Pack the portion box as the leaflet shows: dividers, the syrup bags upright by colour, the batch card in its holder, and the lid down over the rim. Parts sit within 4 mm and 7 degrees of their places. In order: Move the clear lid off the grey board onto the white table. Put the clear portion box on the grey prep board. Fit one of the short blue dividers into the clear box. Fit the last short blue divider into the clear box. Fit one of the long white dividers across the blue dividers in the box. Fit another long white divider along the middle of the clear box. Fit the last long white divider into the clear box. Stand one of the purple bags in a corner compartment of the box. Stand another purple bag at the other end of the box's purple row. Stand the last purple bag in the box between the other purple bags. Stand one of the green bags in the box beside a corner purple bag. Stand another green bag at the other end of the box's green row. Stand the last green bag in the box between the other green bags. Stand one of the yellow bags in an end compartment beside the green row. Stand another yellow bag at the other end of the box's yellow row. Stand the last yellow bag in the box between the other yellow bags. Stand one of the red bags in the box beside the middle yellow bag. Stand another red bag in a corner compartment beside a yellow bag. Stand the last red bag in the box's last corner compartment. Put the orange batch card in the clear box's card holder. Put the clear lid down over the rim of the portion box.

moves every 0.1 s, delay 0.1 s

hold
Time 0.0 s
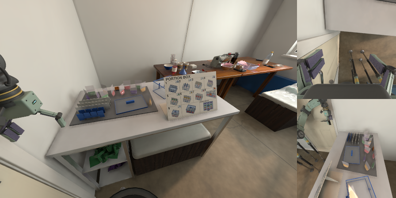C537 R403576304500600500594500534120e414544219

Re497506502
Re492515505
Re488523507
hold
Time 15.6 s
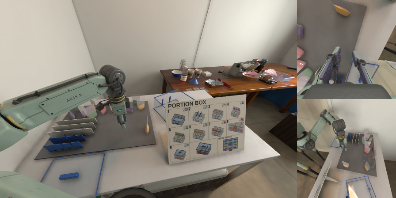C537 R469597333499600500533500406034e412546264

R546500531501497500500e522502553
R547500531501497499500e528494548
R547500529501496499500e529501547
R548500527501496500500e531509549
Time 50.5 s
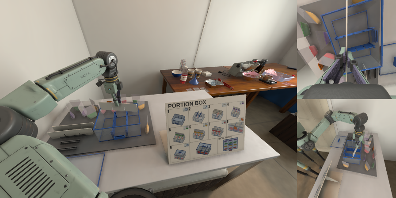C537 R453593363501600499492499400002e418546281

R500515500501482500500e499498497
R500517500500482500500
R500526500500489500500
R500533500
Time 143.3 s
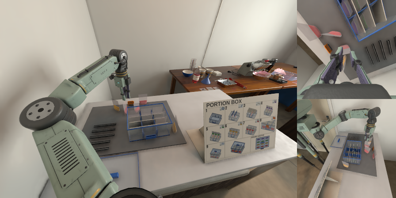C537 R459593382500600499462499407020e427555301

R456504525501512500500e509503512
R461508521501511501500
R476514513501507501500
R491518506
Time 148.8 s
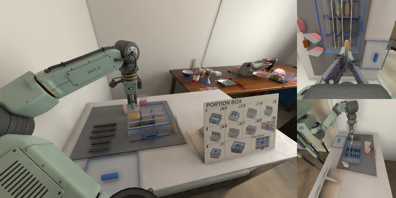C537 R480580344500600500518500402002e420541280

R500530501500500498500
R500540501e491518500
R500543500e492516499
R500542499e493517500
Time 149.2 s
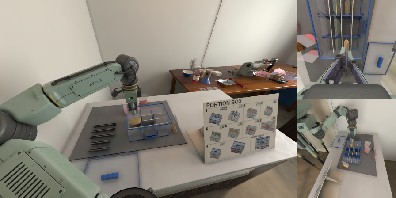C537 R479594344502600500518499402002e417547280

R500533500e495514501
R500522500
R500515500
R500511500
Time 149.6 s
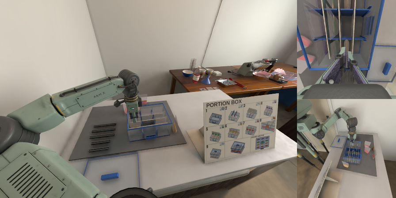C537 R480607344502600500518499402002e415553280

R500506500
R501502499500500500503
hold
R500500500
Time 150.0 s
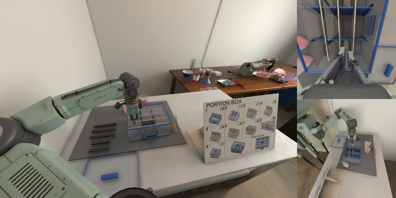C537 R480609344502600500518500402008e414554281

hold
hold
hold
R500493500
R500485500
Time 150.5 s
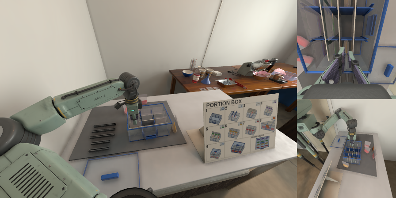C537 R480609344502600500518500402008e414554281

R500474500
R500468500e505484498
R500471500e505485498
R500481500e504490499
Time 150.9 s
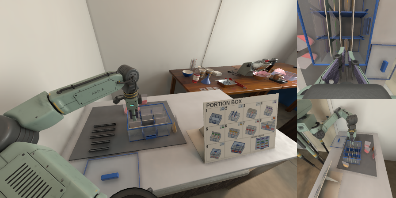C537 R480599344502600500518500402008e416550280

R500490501
hold
hold
hold
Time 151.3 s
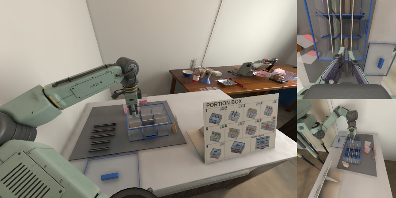C537 R480594344502600500518500402008e417547280

B499498500
B498492500
B497485500
B496477501
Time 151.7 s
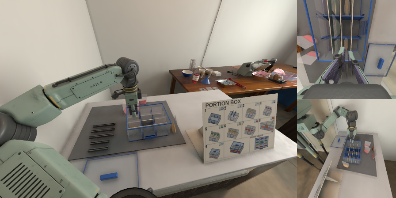C537 R480594344502600500518500402008e416548280

B495470501
B494465501
B493463501
B493461502
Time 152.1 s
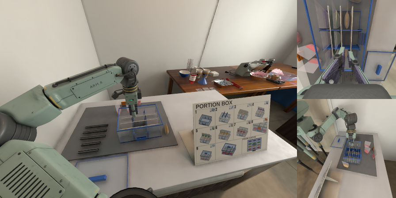C537 R480594344502600500518500402008e415548279

B493461502
B493463501
B494467501
B495473501
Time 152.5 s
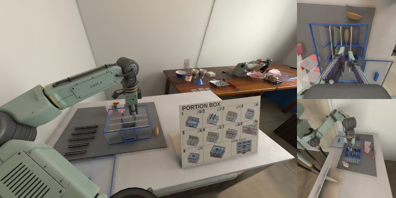C537 R480594344502600500518500402008e415548279

B496480501
B497488500
hold
hold
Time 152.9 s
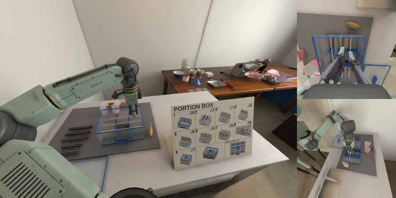C537 R479594344501600500518500402008e416547280

R499500500500499500512 B500500500
R502500500500497500500
R505500499500493500500
R508500499500488500500
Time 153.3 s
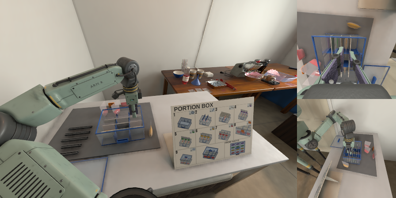C537 R480594344502600500521500402018e417547280

R510500499500483500500e503499506
R512500499500481500500e503504509
R511500499500481500500e504500507
R511500498500481500500
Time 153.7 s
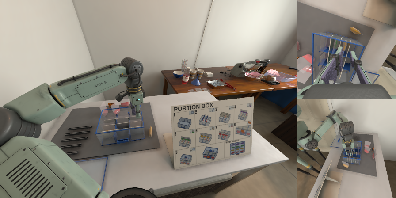C537 R484594343501600500544499410020e418547282

R512500498500481500500e504498506
R512500498500481500500e503505510
R511500499500481500500
R511500499500481500500
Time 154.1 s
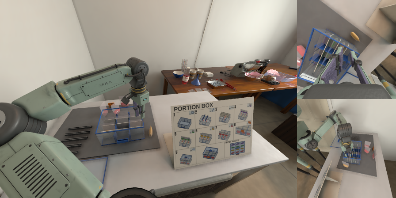C537 R489594343501600500568500426020e420546285

R511500498499481500500e505498507
R511500498499481500500e504504510
R511500499500480500500e505501508
R511500499500480500500e505499507
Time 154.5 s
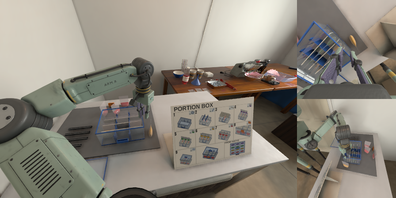C537 R494594342501600500586499448020e422546288

R512500498500481500500e504505510
R511501499500481500500e504504509
R509503499500481500500e505496504
R508503499500481500500e505492502
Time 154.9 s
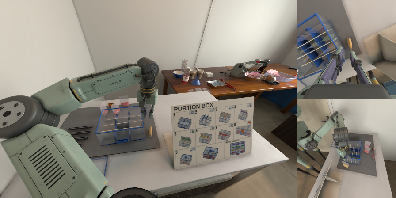C537 R499594342500600500597500475020e424546291

R507505499500483500500e503501505
R506511499500489500500e500514510
R506516499e499517510
R505512499e500509506
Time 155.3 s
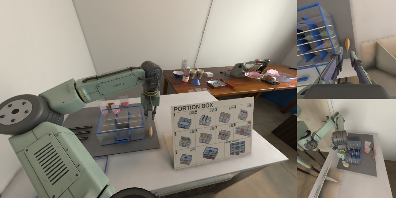C537 R502598341500600500600500495020e425547294

hold
R500500500
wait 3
R499500500
hold
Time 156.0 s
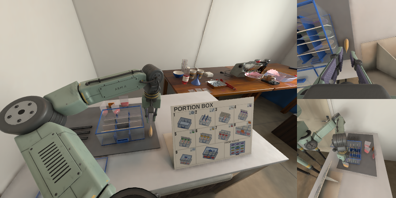C537 R502600341500600500600500495020e425549295

hold
hold
R500510499
R501520499
